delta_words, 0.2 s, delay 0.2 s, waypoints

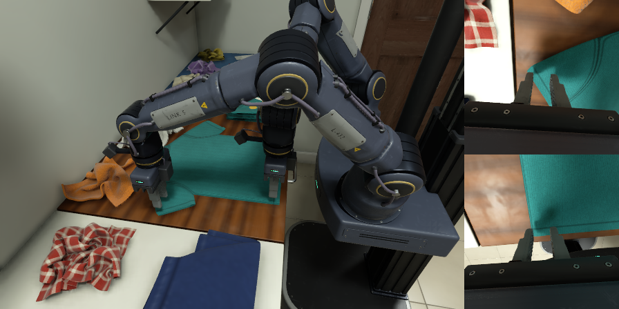R 94 508 520, 0 100 0, 20 0 98, 26. L -195 508 494, 0 100 1, 21 -1 98, 26. Base. Camera 1349, -2 61 80, 100 3 0

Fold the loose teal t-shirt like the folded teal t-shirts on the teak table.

R left 1 down 5 near 1 tipaway 0 L left 1 down 4 away 1 tipaway 0 B500500500
